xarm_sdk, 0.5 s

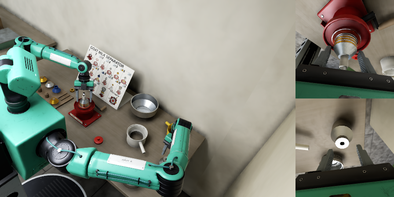R 529 -488 108, -27 -1 -96, 3 -100 0, 58. L 472 128 130, -30 -30 -91, 72 -70 0, 68. Base. Camera -201 -720 1171, 63 38 -67, 62 -77 15
right.set_servo_cartesian([528.8, -487.6, 108.2, 179.7, 15.6, 1.4])
right.set_gripper_position(449)
left.set_servo_cartesian([472.4, 127.8, 129.5, -179.7, 25.0, 45.8])
left.set_gripper_position(523)
base.move(0.0, 0.0, 0.0)

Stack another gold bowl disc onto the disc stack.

right.set_servo_cartesian([528.8, -487.7, 108.2, 179.8, 15.6, 1.4])
left.set_servo_cartesian([479.6, 135.2, 143.0, -179.7, 24.9, 45.8])
base.move(0.0, -0.1, 0.0)
